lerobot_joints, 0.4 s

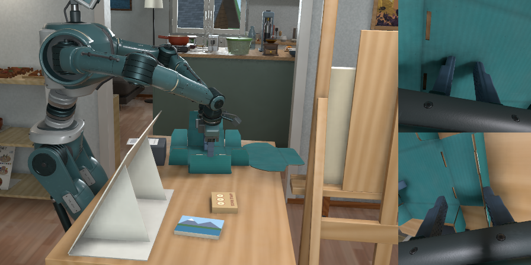R joints 90 41 -113 84 -66 53 -149, 511 -167 95, 0 39 -92, 0 -92 -39, 54. L joints 81 21 -113 74 96 -55 52, 511 82 17, 1 -17 -99, 0 -99 17, 28. Torso joints 413. Base. Camera 413 -1687 590, 4 96 -28, 100 -3 2
{"right_j1.pos": 90.2, "right_j2.pos": 40.9, "right_j3.pos": -113.4, "right_j4.pos": 83.6, "right_j5.pos": -65.8, "right_j6.pos": 53.4, "right_j7.pos": -148.7, "right_grip.pos": 49, "left_j1.pos": 81.5, "left_j2.pos": 21.0, "left_j3.pos": -112.8, "left_j4.pos": 73.9, "left_j5.pos": 95.5, "left_j6.pos": -55.2, "left_j7.pos": 51.6, "left_grip.pos": 25, "t1.pos": 412.7, "forward.pos": 0.0, "left.pos": 0.0, "turn_left.pos": 0.0}

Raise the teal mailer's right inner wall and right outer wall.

{"right_j1.pos": 93.3, "right_j2.pos": 41.5, "right_j3.pos": -116.1, "right_j4.pos": 83.6, "right_j5.pos": -66.7, "right_j6.pos": 56.2, "right_j7.pos": -148.4, "right_grip.pos": 50, "left_j1.pos": 80.2, "left_j2.pos": 20.8, "left_j3.pos": -112.9, "left_j4.pos": 72.7, "left_j5.pos": 95.8, "left_j6.pos": -54.1, "left_j7.pos": 50.4, "left_grip.pos": 25, "t1.pos": 412.0, "forward.pos": 0.1, "left.pos": -0.1, "turn_left.pos": 0.0}
